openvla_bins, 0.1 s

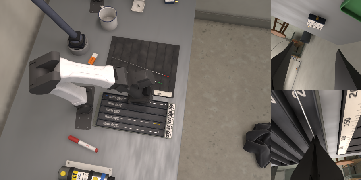R 15 46 1066, 45 39 80, 17 -92 35, 0. L 43 -520 1160, 72 28 63, -8 -87 48, 75. Camera 1032, -1 -35 -94

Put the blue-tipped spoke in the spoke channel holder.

128 128 128 128 128 128 0 128 128 128 128 128 128 255
